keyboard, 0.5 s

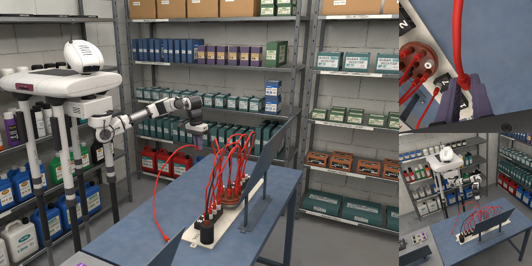R -9 571 1515, 9 100 1, -72 6 69, 15. Base. Camera 835, 0 31 95, 100 1 0

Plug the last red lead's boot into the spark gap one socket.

> d22 f35 w35 k10 q16 j6 x15
